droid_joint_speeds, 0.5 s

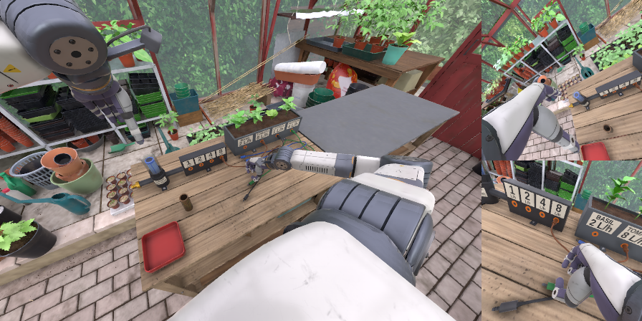R joints -21 68 -6 110 52 -32 46, 446 -384 831, 5 36 -93, 98 -20 -2, 12, tips 17 28 107, 17 66 108, 6 44 74, -10 40 66, -21 39 60. L joints 111 12 -83 97 -105 96 -97, 519 -52 1228, 0 0 -100, -100 0 0, 96, tips 15 12 123, 21 -106 124, 4 -106 125, -13 -107 122, -28 -104 102. Torso joints 742. Base. Camera 112 -51 1452, 52 -43 -74, -63 -77 0

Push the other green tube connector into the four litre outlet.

[0.11, -0.51, 0.00, 0.27, -0.98, -0.89, 0.64, 0.87, 0.000, 0.000, 0.000, 0.000, 0.000, 0.000, 0.000, 0.000, 0.000, 0.000, 0.000, 0.000, 0.000, 0.000, 0.000, 0.00, 0.00, 0.00, 0.00, 0.00, 0.00, 0.00, 0.00, 0.000, 0.000, 0.000, 0.000, 0.000, 0.000, 0.000, 0.000, 0.000, 0.000, 0.000, 0.000, 0.000, 0.000, 0.000, 0.000, 0.000, 0.000, 0.000]
